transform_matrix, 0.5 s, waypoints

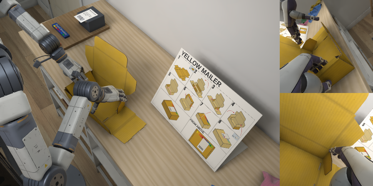R 404 -125 956, -4 14 -99, 100 6 -4, 96, tips 12 -26 117, 23 121 117, 4 126 121, -14 122 116, -32 112 97. L 373 96 901, 19 -5 -98, -17 98 -8, 35, tips 14 -43 122, 28 -94 127, 4 -92 125, -13 -93 122, -18 -32 69. Base. Camera 73 -798 1907, 38 51 -77, 80 -60 0
right matrix: -0.054 0.998 -0.043 0.404 0.989 0.059 0.137 -0.125 0.139 -0.035 -0.990 0.956; gripper: 0.096; thumb: 0.012 -0.026 0.117; index: 0.023 0.121 0.117; middle: 0.004 0.126 0.121; ring: -0.014 0.122 0.116; little: -0.032 0.112 0.097
left matrix: -0.968 -0.166 0.187 0.373 -0.178 0.983 -0.050 0.096 -0.175 -0.082 -0.981 0.901; gripper: 0.035; thumb: 0.014 -0.043 0.122; index: 0.028 -0.094 0.127; middle: 0.004 -0.092 0.125; ring: -0.013 -0.093 0.122; little: -0.018 -0.032 0.069
base: 0.000 0.000 0.000

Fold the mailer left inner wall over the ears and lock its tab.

right matrix: -0.053 0.998 -0.038 0.404 0.989 0.058 0.138 -0.125 0.140 -0.030 -0.990 0.956; thumb: 0.012 -0.027 0.116; index: 0.023 0.122 0.117; middle: 0.005 0.126 0.121; little: -0.032 0.113 0.097
left matrix: -0.968 -0.164 0.189 0.371 -0.176 0.983 -0.048 0.097 -0.177 -0.080 -0.981 0.902; gripper: 0.020; thumb: 0.017 -0.055 0.118; index: 0.027 -0.085 0.129; little: -0.018 -0.032 0.068
